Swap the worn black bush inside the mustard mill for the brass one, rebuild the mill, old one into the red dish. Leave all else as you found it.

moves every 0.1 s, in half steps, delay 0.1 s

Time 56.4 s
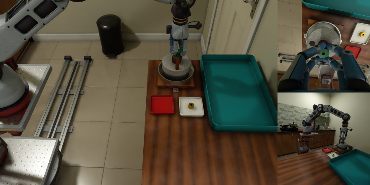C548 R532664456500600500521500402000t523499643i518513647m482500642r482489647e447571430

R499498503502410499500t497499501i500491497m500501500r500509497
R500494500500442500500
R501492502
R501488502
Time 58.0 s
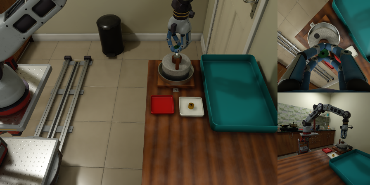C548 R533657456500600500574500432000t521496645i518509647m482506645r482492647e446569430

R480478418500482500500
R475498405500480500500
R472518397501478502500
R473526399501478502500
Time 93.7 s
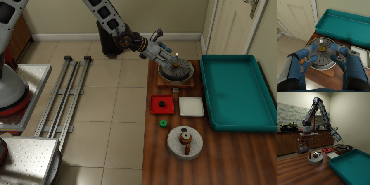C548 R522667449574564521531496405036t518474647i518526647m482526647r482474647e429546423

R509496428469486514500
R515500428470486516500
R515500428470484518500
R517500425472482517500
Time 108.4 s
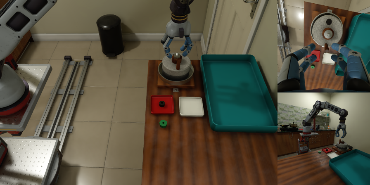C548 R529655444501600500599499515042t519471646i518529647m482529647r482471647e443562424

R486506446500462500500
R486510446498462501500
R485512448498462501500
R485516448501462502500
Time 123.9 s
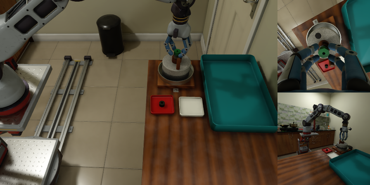C548 R533664456500600500593500463024t518480647i518520646m482520646r482480647e447571430

R500500500500388500500
R500500500500388500500
R500500500500388500500
R500500500500388500500
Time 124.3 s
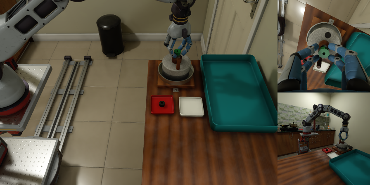C548 R533664456500600500590500544024t519480647i518520646m482520646r482480647e447571430

R500500500500390500500
R500500500500390500500
R500500500501388502500
R500500500501388502500
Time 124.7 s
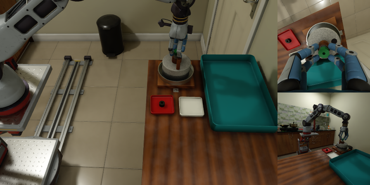C548 R533664456501600500530500595024t519480647i518520646m482520646r482480647e447571430

R500500500500388500500
R500500500500388500500
R500500500500388500500
R500500500500390500500
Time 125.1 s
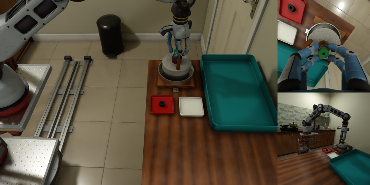C548 R533664456500600500450500586024t519480647i518520646m482520646r482480647e447571430

R500500500500396500500
R500500500500434500500
R500500500500476500500
hold
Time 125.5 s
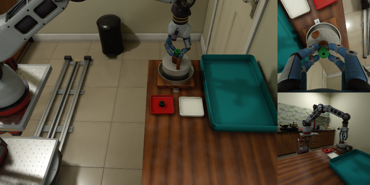C548 R533664456500600500406500535024t519480647i518520646m482520646r482480647e447571430

hold
Rt500502500i500499501r500503500
Rt500505500i500495501m500496501r500506500
Rt500505500i500495500
Rt500505499i500494499m500496500r500506499
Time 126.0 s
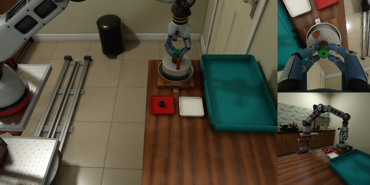C548 R533664456500600500406500534021t519482647i518519647m482519646r482482647e447571430

Rt500505500i500493500m500494500r500506500
Rt500505500i500494500m500494500r500506500
Rt500504500i500495500r500501500
Rt500499499i500494499m500499499r500499499
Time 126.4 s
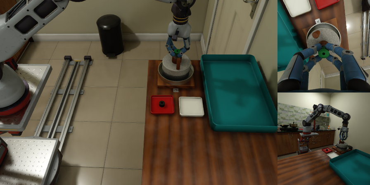C548 R533664456500600500406500534008t519488647i518512647m482514647r482488647e447571430

Rt500503499i500495498m500494498r500507498
Rt500506498i500493497m500492497r500511497
R500500500500506500500t500505499i500496498m500494498r500508498
R500500500500542500500r500507497
R500500500500582500500i500495498
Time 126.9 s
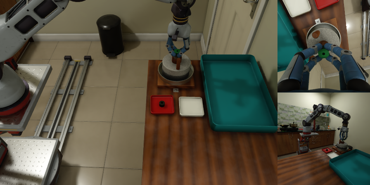C548 R533664456500600500406500535004t519489647i518509647m482512647r482489647e447571430

R500500500500602500500
R500498500500606500500
R500498500500606500500t499503498m500493497r500507497
R500498500500606500500t499504498i500495497m500492497
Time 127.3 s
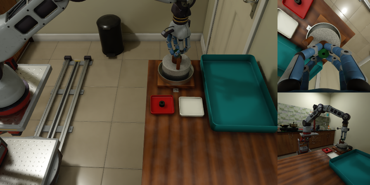C548 R533664456500600500449500586003t519490646i518508646m482512647r482490647e447571430

R500498500500606500500
R500498500500606500500
R500498500498606501500i500495498
R500498500498604501500
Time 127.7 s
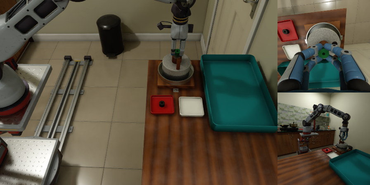C548 R533664456500600500524500597002t519490646i518508646m482512647r482490646e447571430

R500498500500604500500
R499498498499606498500
R499498498500606500500
R500498500500606500500
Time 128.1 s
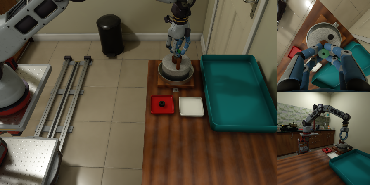C548 R533664456500600500585500552002t519490646i518508646m482512647r482491646e447571430

R500498500500606500500
R500498500500606500500
R499498498500606500500
R499498498500606500500
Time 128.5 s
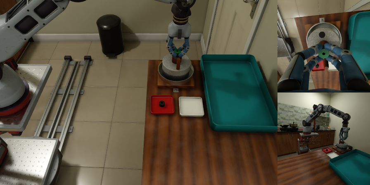C548 R533664456500600500597500477002t519490646i518508646m482512647r482491646e447572430

R500496500499606498500
R500496500500606500500
R498496501500606500500
R499498498500606500500
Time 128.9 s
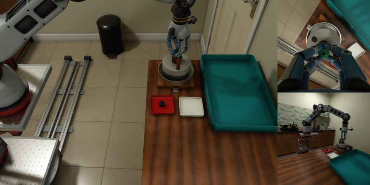C548 R533664456500600500553500415002t519490646i518508646m482511647r482491646e447571430

R500498500498604501500
R498496501500604500500
R498496501500606500500
R498496501500606500500
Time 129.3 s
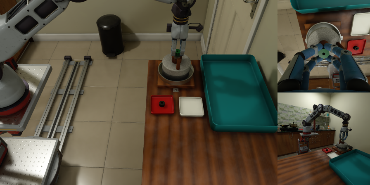C548 R533664456500600500479500402002t519490646i518508646m482511647r482491646e447571430

R500496500500606500500
R500496500500598500500
R500496500500562500500
R500496500500524500500
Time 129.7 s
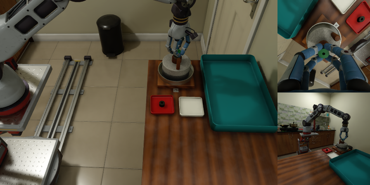C548 R533664456500600500417500444002t519490646i518508646m482511646r482491646e447571430

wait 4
R500494500
hold
hold
Rt500502499i500496498m500495498r500505498
R498492501500496500500t500497500i500503499m500501499r500499499
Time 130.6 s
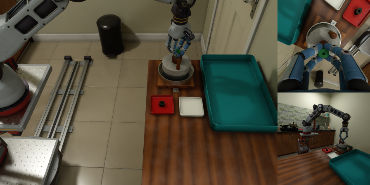C548 R533664456500600500412500453002t519490646i518508646m482511647r482491646e447571430

R498492501500488500500t500492500i500509500m500507500r500492500
R500494500500474500500t500491501i500511501m500509500r500490500
R500500500500442500500t499492500i500510501m500509500r500490500
R500502500500410500500m500505500r500495500
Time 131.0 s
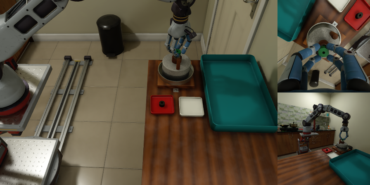C548 R533663456500600500420500440018t519482646i518517646m482517646r482483646e447571430

R500500500500394500500t500499500i500502500m500501500
R500502500500390500500
R500502500500390500500
R500500500500390500500
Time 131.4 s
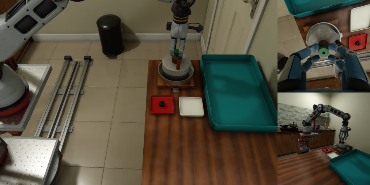C548 R533663456500600500485500401024t519480646i518520647m482520646r482480646e447571430

R500500500500390500500
R500500500500390500500
R500500500500390500500
R500500500500390500500
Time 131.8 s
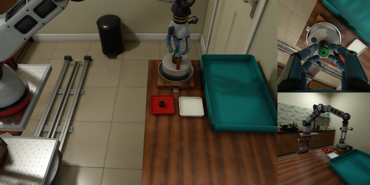C548 R533663456500600500561500421024t519480647i518520647m482520646r482480646e447571430

R500500500500392500500
R500500500500392500500
R500500500501390502500
R500500500501390502500
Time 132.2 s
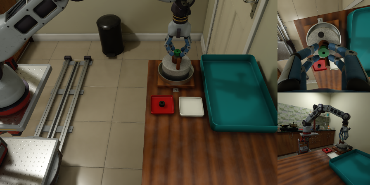C548 R533663456500600500599500489024t519480647i518520647m482520646r482480646e447571430

R500500500500390500500
R498500501500390500500
R500500500500390500500
R500500500500390500500
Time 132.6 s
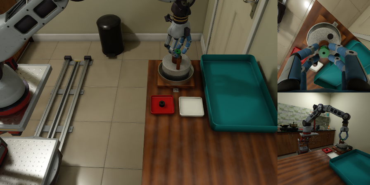C548 R533663456500600500576500565024t519480647i518520647m482520646r482480646e447571430

R500500500500390500500
R500500500500390500500
R500500500500390500500
R500500500500390500500
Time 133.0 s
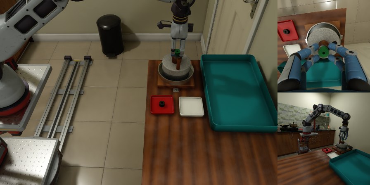C548 R533663456500600500505500600024t519480647i518520647m482520646r482480646e447571430

R500500500500392500500
R500500500500392500500
R500500500500390500500
R500500500498390501500
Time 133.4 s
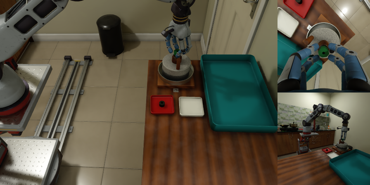C548 R533663456500600500432500573024t519480647i518520647m482520646r482480646e447571430

R500500500498390501500
R500500500500398500500
R500500500500436500500
R500500500500476500500
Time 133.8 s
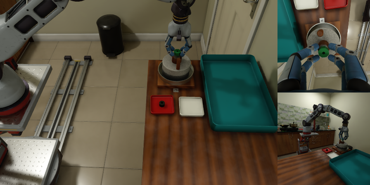C548 R533663456500600500400500507024t519480647i518520647m482520646r482480646e447571430

hold
hold
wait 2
R500502500
hold
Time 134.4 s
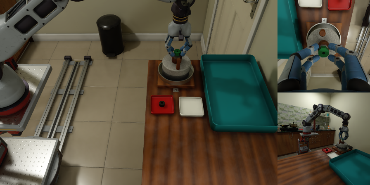C548 R533663456500600500400500502024t519480647i518520647m482520646r482480646e447571430

R500502500
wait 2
Rt500503500i500496500m500497500r500503500
Rt500505500i500495500m500496500r500504500
Rt500505500i500495500m500496500r500504500
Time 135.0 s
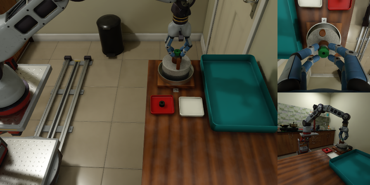C548 R533664456500600500400500502021t519481647i518519647m482519646r482481646e447571430

Rt500505500i500495500m500496500r500504500
Rt500505500i500495500m500496500r500504500
Rt500505500i500495500m500496500r500504500
Rt500505500i500495500m500495500r500504500
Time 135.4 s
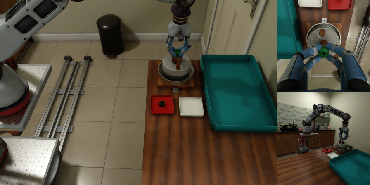C548 R533663456500600500400500502009t519488647i518513647m482514646r482485646e447571430

Rt500499500i500497500m500495500r500504500
Ri500500499m500501500r500502500
Rt500505498i500494497m500495498r500504498
hold
Ri500494498
R500500500500524500500
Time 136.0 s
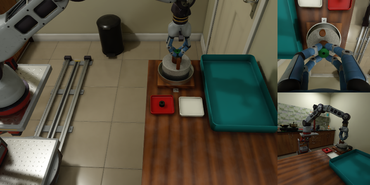C548 R533664456500600500400500502006t519489647i518511646m482512647r482488646e447571430

R500500500500568500500
R500500500500600500500
R500500500500610500500
R500500500500612500500t499505498m500495498r500504499
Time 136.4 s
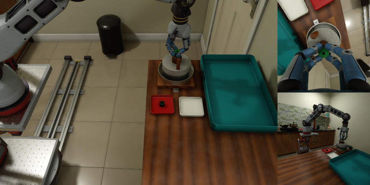C548 R533664456500600500415500552005t519489647i518510646m482512647r482488646e447571430

R500500500500612500500i500494498m500494497r500505498
R500500500500612500500
R500500500500612500500
R500500500500612500500
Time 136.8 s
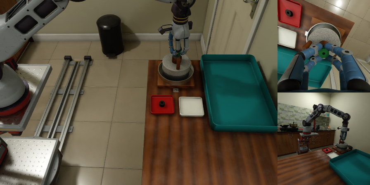C548 R533664456500600500481500598005t519489647i518510646m482512646r482488646e447571430

R500500500500612500500
R500498500500612500500
R500498500500612500500
R500500500499612498500
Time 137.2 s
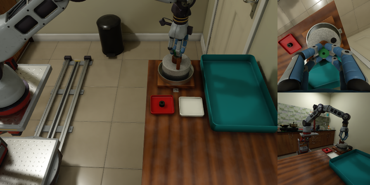C548 R533664456500600500559500581005t519489647i518510646m482512646r482489646e447571430

R500500500499612498500
R499498498500612500500
R499498498500612500500
R500498500500612500500
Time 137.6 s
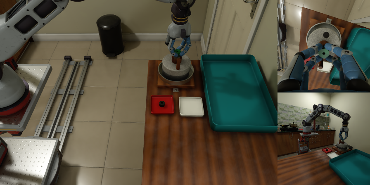C548 R533664456500600500599500512005t519489647i518510646m482512646r482489646e447571430

R500498500500612500500
R499498498500612500500
R499498498500612500500
R499498498500612500500
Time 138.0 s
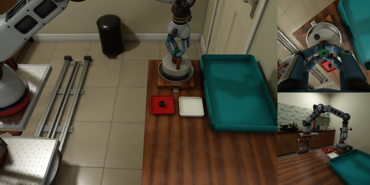C548 R533664456500600500576500435005t519489647i518510646m482512646r482489646e447571430

R500498500498612501500
R498498501498612501500
R498498501500610500500
R497498499500610500500
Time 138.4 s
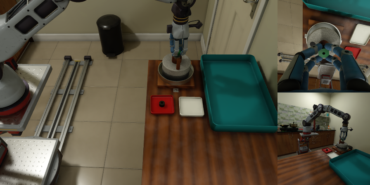C548 R533664456500600500504500400005t519489647i518510646m482512646r482489646e447572430

R497498499500612500500
R498498501500612500500
R498498501500612500500
R498498501500588500500
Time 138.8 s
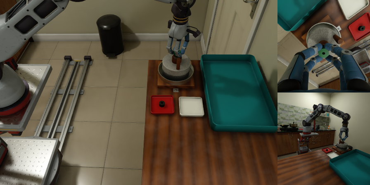C548 R533664456500600500430500429005t519489647i518510646m482512646r482489646e447571430

R500498500500544500500
hold
Rt500505498i500496498m500495498r500503499
Ri500497499m500495499r500502500
hold
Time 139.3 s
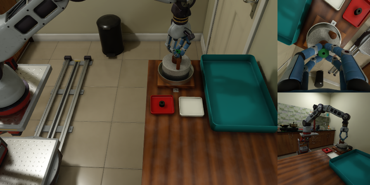C548 R533664456500600500412500453005t519489647i518510646m482512646r482489646e447571430

Rr500503499
R498498501
hold
hold
Rt500502499i500498499m500498499r500502499
